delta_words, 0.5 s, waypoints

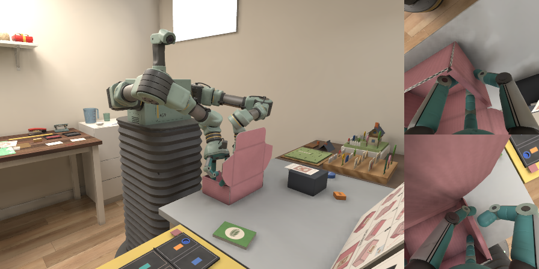R 71 358 792, 16 85 -51, -96 25 13, 54, tips 0 2 145, 17 10 108, -74 38 145. L 198 399 970, 18 97 -17, 70 0 71, 4, tips 0 12 145, 3 -7 144, -7 -8 142. Base. Camera 1236, 0 22 97, 100 -1 0

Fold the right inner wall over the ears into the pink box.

R right 3 down 3 away 2 tipnear 7 ccw 17 tipleft 8 close 1t500499501i500500500m504509501 L down 8 away 1 tipaway 0 open 14t500476485i475520477m520516484 B500500500
